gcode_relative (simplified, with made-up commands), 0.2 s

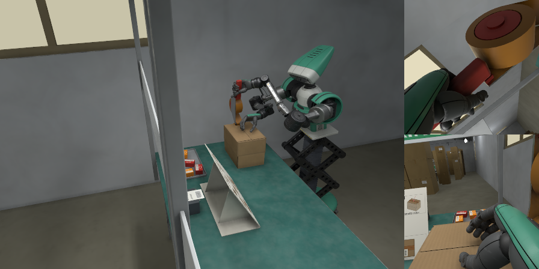R 517 112 216, 46 64 -62, 89 -31 34, 34, tips 14 22 124, 21 71 126, 4 71 125, -12 72 121, -28 74 110. L 589 -2 428, 96 21 -20, -17 97 20, 0, tips 42 -57 118, 19 -36 96, 6 -29 77, -8 -25 74, -18 -27 80. Base. Camera 1067 1690 1021, -14 -88 -45, -98 18 -5

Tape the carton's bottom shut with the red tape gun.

T1 G91 G1 X0.0 Y0.0 Z0.0 A0.0 B0.0 C0.0 S36.5
T2 M100 (thumb) -3.9 2.6 2.6
T2 M100 (index) -0.1 0.5 -2.3
